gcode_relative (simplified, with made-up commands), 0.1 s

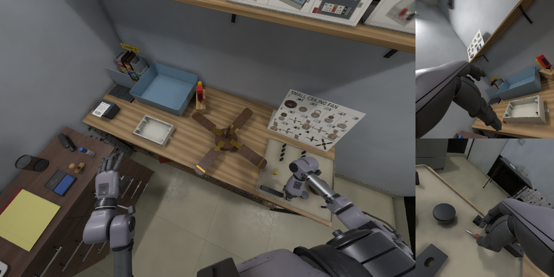R 121 -492 49, 0 -4 -100, -84 54 -2, 20, tips 15 29 124, 22 65 126, 5 64 125, -11 40 66, -27 38 59. L 448 280 328, 70 -12 -71, -70 12 -71, 96, tips 15 12 123, 26 -105 124, 5 -106 125, -16 -106 122, -40 -102 103. Base. Head -18 66. Camera 217 -18 915, 39 -13 -91, -31 -95 0

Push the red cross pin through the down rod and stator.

T1 G91 G1 X-0.1 Y0.1 Z-7.9 A0.0 B0.0 C0.0 S20.1
